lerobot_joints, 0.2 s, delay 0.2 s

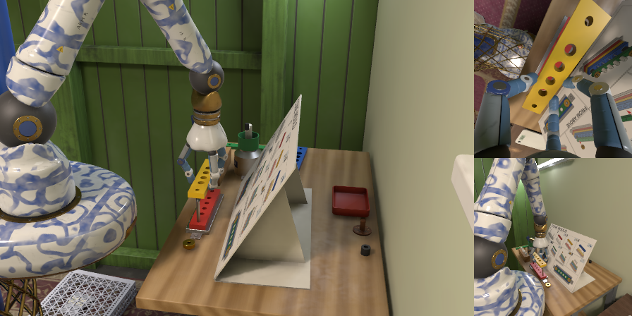R joints -37 26 5 124 1 29 40, 334 255 109, -3 4 -100, 100 0 -3, 40, tips 0 -35 147, 20 14 145, -20 14 145. Torso joints 577. Base. Camera 586 -807 669, -15 89 -42, 99 17 0
{"j1.pos": -37.0, "j2.pos": 26.3, "j3.pos": 4.6, "j4.pos": 124.2, "j5.pos": 1.4, "j6.pos": 29.4, "j7.pos": 40.0, "grip.pos": 28, "thumb_x.pos": 0.0, "thumb_y.pos": -35.3, "thumb_z.pos": 147.0, "index_x.pos": 20.3, "index_y.pos": 13.7, "index_z.pos": 144.9, "middle_x.pos": -20.4, "middle_y.pos": 13.6, "middle_z.pos": 144.6, "t1.pos": 577.2, "forward.pos": 0.0, "left.pos": 0.0, "turn_left.pos": 0.0}

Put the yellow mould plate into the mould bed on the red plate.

{"j1.pos": -36.9, "j2.pos": 28.1, "j3.pos": 4.6, "j4.pos": 124.2, "j5.pos": 1.5, "j6.pos": 27.5, "j7.pos": 39.9, "grip.pos": 18, "thumb_x.pos": 0.0, "thumb_y.pos": -22.8, "thumb_z.pos": 143.7, "index_x.pos": 21.3, "index_y.pos": 6.6, "index_z.pos": 142.9, "middle_x.pos": -22.5, "middle_y.pos": 6.6, "middle_z.pos": 143.6, "t1.pos": 577.3, "forward.pos": 0.0, "left.pos": 0.0, "turn_left.pos": 0.0}
